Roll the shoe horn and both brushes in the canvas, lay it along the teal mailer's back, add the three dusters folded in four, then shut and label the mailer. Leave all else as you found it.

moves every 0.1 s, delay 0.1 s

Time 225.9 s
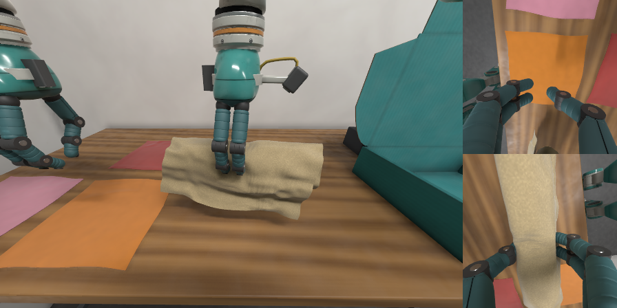C528 R506532305500600500474500404043t500467646i512527647m488528647e577477284 L431530305499600500501500600019t500518645i512483647m488483646e379453255 E500528

R522484502500515500500
R523485501500515500500
R522488500500515500500
R522490500500515500500
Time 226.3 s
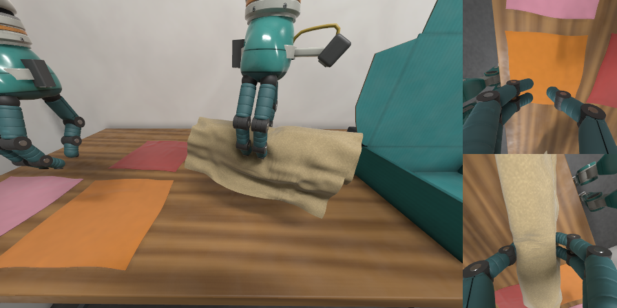C528 R515526305500600500455500411043t500467646i512527647m488528647e584475282 L431530305499600500501500600019t500518645i512483647m488483646e379453255 E500528

R523491500500515500500e520492493
R523492500499515500500
R522492500499514500500
R522493500500514500500
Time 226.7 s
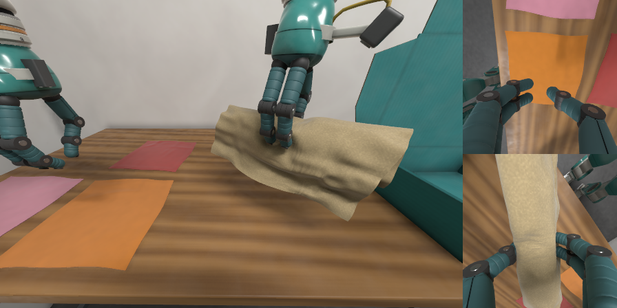C528 R525522305500600500435500424043t500467646i512527647m488528647e592472279 L431530305499600500501500600019t500518645i512483647m488483646e379453255 E500528

R522493500500515500500
R523494500500515500500
R523495500500515500500
R523496500500515500500
